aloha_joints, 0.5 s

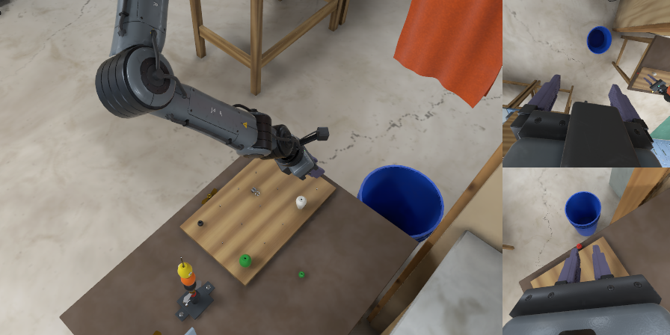R joints 65 52 -122 101 -7 -7 -124, 401 -169 78, 24 53 -81, 92 -39 2, 26. L joints 138 -10 129 78 74 52 -149, 541 374 591, 0 0 -100, 0 -100 0, 94. Torso joints 647. Base. Camera 710 -742 1040, -37 40 -84, 74 68 0
[2.417, -0.167, 2.256, 1.365, 1.299, 0.910, -2.596, 1.00, 1.141, 0.900, -2.137, 1.764, -0.126, -0.123, -2.157, 0.27, 0.647, 0.000, 0.000, 0.000]

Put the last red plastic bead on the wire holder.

[2.418, -0.166, 2.256, 1.363, 1.299, 0.910, -2.595, 1.00, 1.166, 0.677, -2.171, 1.564, -0.268, 0.084, -2.316, 0.27, 0.647, 0.000, 0.000, 0.000]
